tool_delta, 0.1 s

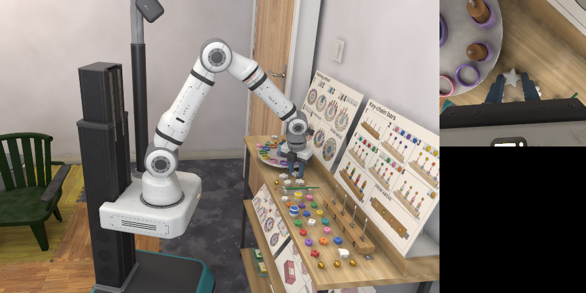R 312 633 1187, 13 98 16, 76 0 -65, 31. Base. Camera 655, 1 41 91, 100 -2 0

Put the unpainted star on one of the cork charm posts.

R511497456500500500495 B500500500
